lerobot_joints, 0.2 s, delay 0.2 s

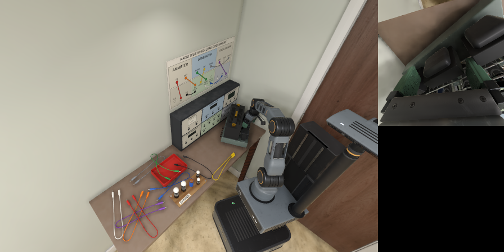R joints 107 13 99 5 63 -43, -59 -430 125, 5 -10 -99, 91 41 0, 94. Torso joints 365. Base. Camera 687 398 1039, -23 -69 -68, -95 31 1
{"j1.pos": 107.3, "j2.pos": 13.0, "j3.pos": 99.2, "j4.pos": 4.8, "j5.pos": 63.4, "j6.pos": -43.5, "grip.pos": 100, "t1.pos": 365.1, "forward.pos": 0.0, "left.pos": 0.0, "turn_left.pos": 0.0}

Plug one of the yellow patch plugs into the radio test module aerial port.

{"j1.pos": 107.4, "j2.pos": 11.5, "j3.pos": 95.3, "j4.pos": 4.7, "j5.pos": 68.8, "j6.pos": -43.2, "grip.pos": 100, "t1.pos": 365.1, "forward.pos": 0.1, "left.pos": 0.0, "turn_left.pos": 0.1}
